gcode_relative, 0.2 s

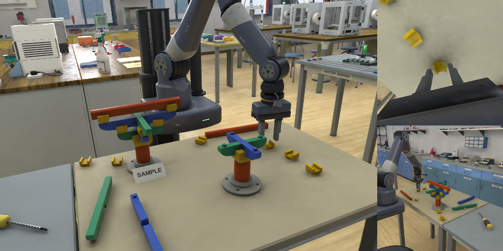R 450 184 38, -1 0 -100, -18 -98 1, 40. Base. Camera 1136 -363 435, -86 34 -38, 38 92 -4

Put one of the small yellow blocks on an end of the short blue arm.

G91 G1 X-0.1 Y0.0 Z-14.1 A0.0 B0.0 C0.0 S39.0
